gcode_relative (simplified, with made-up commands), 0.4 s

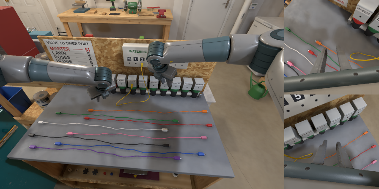R 702 -89 217, 41 -28 -87, -57 -82 0, 30. L 640 281 133, 37 34 -87, 67 -74 0, 30. Base. Head 4 44. Camera 139 7 670, 71 5 -70, 7 -100 0

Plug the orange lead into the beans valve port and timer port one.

T1 G91 G1 X-5.2 Y-84.1 Z-44.3 A-0.1 B0.0 C-16.3 S29.5
T2 G91 G1 X0.8 Y29.3 Z-14.7 A-0.1 B-0.3 C15.2 S30.4
